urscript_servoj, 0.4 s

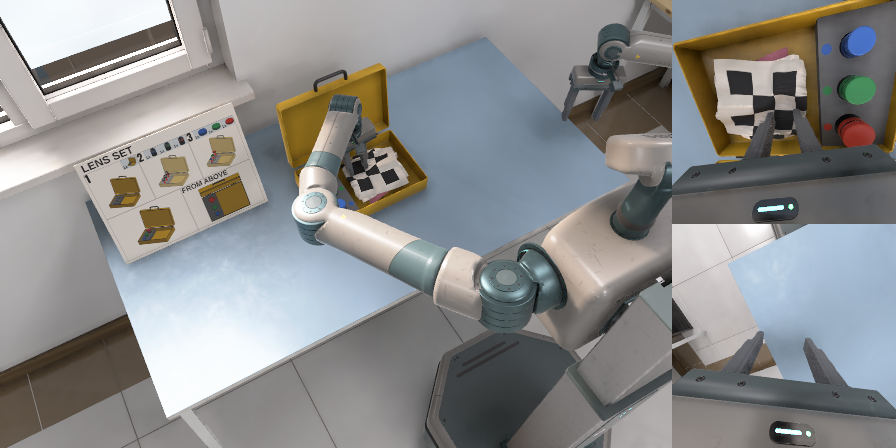R joints 88 69 -87 118 -90 91 -102, 505 -401 128, 0 0 -100, 50 87 0, 75. L joints 79 33 -84 77 87 -82 44, 710 200 38, 0 -14 -99, -1 99 -14, 35. Torso joints 650. Base. Camera -238 726 1432, 49 -23 -84, -47 -88 -3
servoj([1.5354, 1.2129, -1.5139, 2.0515, -1.5713, 1.5936, -1.7800]) # right
rq_move(105) # right
servoj([1.3763, 0.5758, -1.4666, 1.3449, 1.5118, -1.4340, 0.7627]) # left
rq_move(186) # left
set_torso([0.650])
set_base([0.000, 0.000, 0.0000])

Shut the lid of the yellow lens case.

servoj([1.5404, 1.2132, -1.5114, 2.0518, -1.5665, 1.5991, -1.7800]) # right
servoj([1.5011, 0.5726, -1.4519, 1.3669, 1.5571, -1.5458, 0.6249]) # left
set_torso([0.647])
set_base([0.000, 0.000, -0.0003])
